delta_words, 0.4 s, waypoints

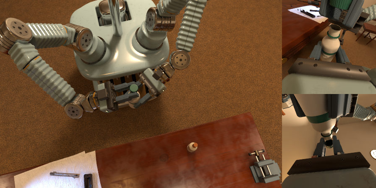R -25 770 290, 92 -36 15, -16 0 99, 27. L -29 866 288, -75 34 -56, -60 1 80, 46. Camera 1663, 0 94 34, 100 0 0

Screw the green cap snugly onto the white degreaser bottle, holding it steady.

R left 5 down 21 tipright 1 close 6 L right 0 tipaway 0 close 6
